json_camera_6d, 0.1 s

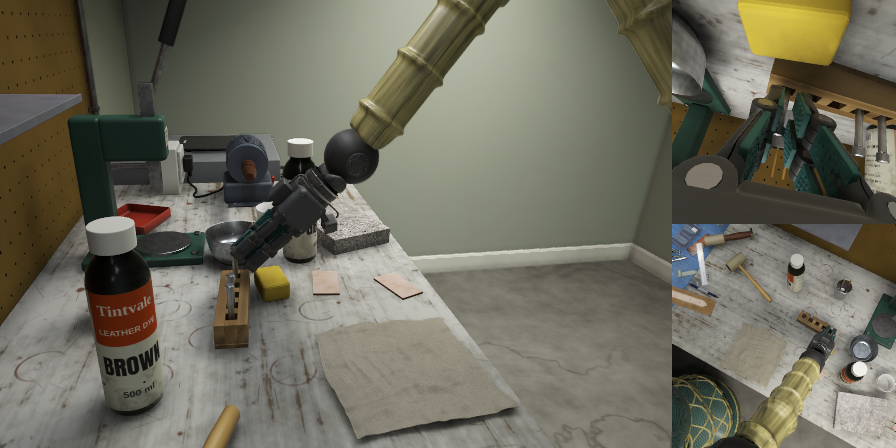R -144 47 804, -73 67 15, 15 38 -91, 12. Camera 432, 3 -93 -38
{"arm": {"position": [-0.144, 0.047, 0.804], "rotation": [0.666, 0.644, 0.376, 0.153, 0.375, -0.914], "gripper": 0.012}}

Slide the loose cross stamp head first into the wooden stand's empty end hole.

{"arm": {"position": [-0.144, 0.048, 0.804], "rotation": [0.671, 0.638, 0.377, 0.152, 0.379, -0.913], "gripper": 0.042}}
